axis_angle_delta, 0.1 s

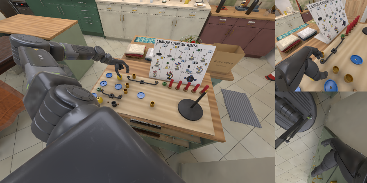R 38 -295 735, -86 -17 -48, 50 -10 -86, 96, tips 15 -12 123, 24 105 124, 6 106 125, -10 40 66, -21 39 60. L 376 519 936, 0 -44 -90, -100 0 0, 56, tips 15 -11 124, 24 -82 125, 6 -82 125, -10 -40 66, -22 -39 60. Base. Head 44 53. Camera 41 54 1465, 43 41 -80, 69 -72 0

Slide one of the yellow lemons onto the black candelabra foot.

right thumb: 0.0 0.0 0.0; index: -0.1 0.0 0.0; middle: 0.0 0.0 0.0; ring: 0.0 0.0 0.0; little: -0.1 0.0 0.1
left position: -0.6 4.5 -1.1; rotation: -0.98 -0.21 -0.02 1.8; gripper: 5.5; thumb: 0.0 0.0 0.0; index: 0.0 0.0 0.0; middle: 0.0 0.0 0.0; ring: 0.0 0.0 -0.1; little: 0.0 0.0 0.0
base: 0.0 0.0 0.0
